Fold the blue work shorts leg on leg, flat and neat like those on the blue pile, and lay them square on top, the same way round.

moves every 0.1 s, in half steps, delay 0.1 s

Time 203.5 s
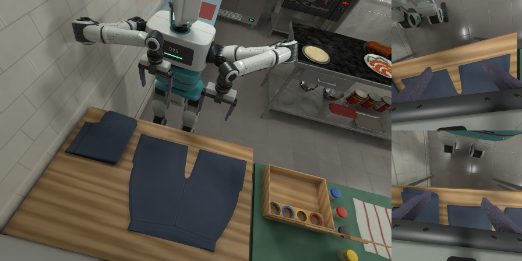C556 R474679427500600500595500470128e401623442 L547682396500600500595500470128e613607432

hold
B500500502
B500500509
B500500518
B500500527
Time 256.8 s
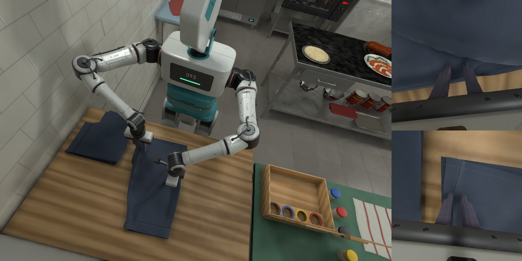C556 R459739369500600500598500480020e403644411 L505739326500600500520500598030e573648347

L512506497
L517504495500500500500
L520506496
L522506495
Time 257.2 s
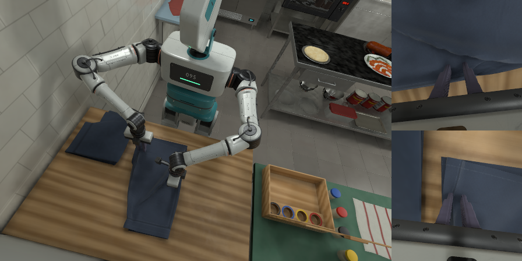C556 R459739369500600500598500480020e403644411 L507739325500600500520500598030e576648346

L524506494
L524506494
L524506494
L523508497
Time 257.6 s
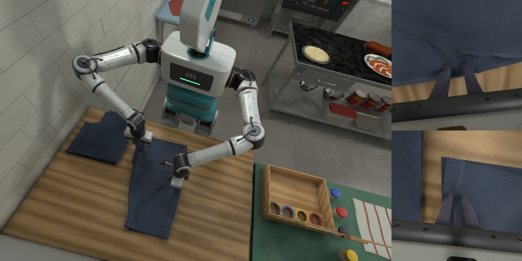C556 R459739369500600500598500480020e403644411 L511740324499600500520500598030e579647346

L522506495
L522506495
hold
hold
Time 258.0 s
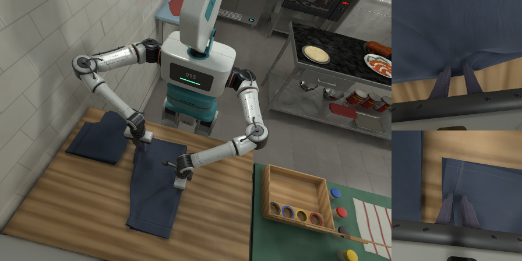C556 R459739369500600500598500480020e403644411 L514740324499600501520500598030e582647346

hold
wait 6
R501496502 L506502498
R501490502 L504496498
R502486499 L502488499
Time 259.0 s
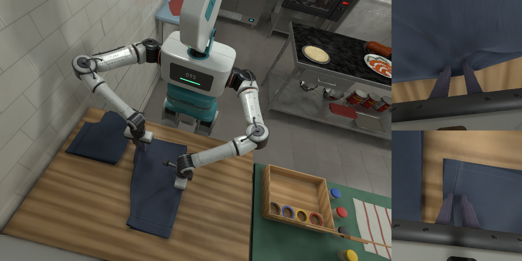C556 R459739370500600500598500480020e403643411 L514739324499600501520500598030e582647346

R503484497500500500525 L498482501499500498515
R502482495 L499478503499490498500
R501482491 L500478504499478498500
R498482486 L503480503499470498500
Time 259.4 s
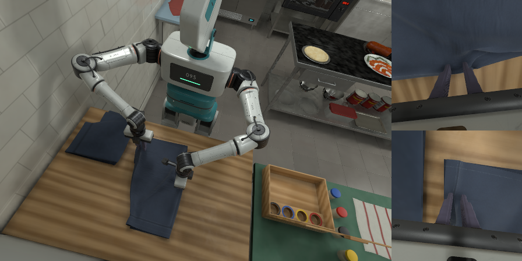C556 R460735369500600500598500480023e403642411 L514735324501600500514500599030e582644347

R500482478 L503486503500464500500
R498484475 L502488504500462500500
R497486473 L502488506500462500500
R497488473498502501500 L502490506500464500500
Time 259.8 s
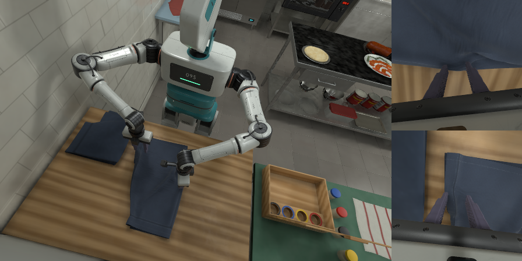C556 R459731364500600501598500480045e405640410 L515732325501600500487500599045e583642347

R497492473 L502492506500464500500
R497496473 L502494506500462500500
R497500473 L502496506500462500500
R497502471 L502496506500462500500
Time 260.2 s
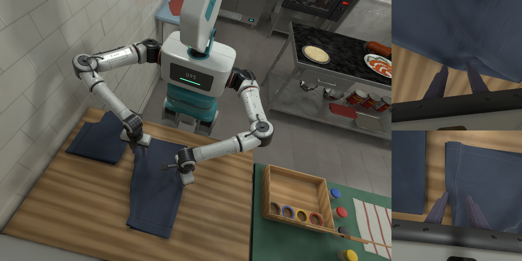C556 R458730357500600500598500479045e407641407 L515730326501600500455500590045e584641347

R496502469 L502498506500464500500
R495500467 L502500506500466500500e498488501
R495500467 L502500506500468500500
R496500469 L500498506498470501500
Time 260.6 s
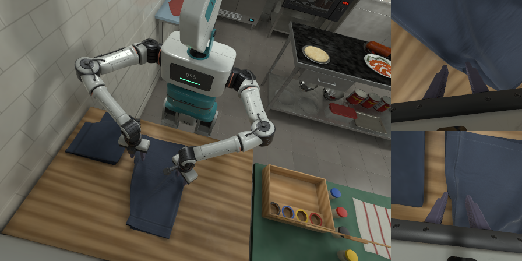C556 R458730351500600500598500479045e410642404 L516730327501600500435500576045e584639347

R497500471 L502500506499470498500
R498500475 L502500504500468500500
R498500479 L502502504500468500500
R498500486 L502502504500470500500
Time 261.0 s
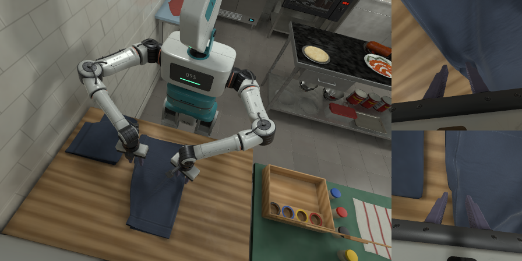C556 R457730345500600500598500479045e412642401 L516730329501600500419501558045e584639347

R498500490 L502500504500470500500
R500500496500500500500 L502500504500468500500
L502502504500468500500
R500500500 L502502506500470500500
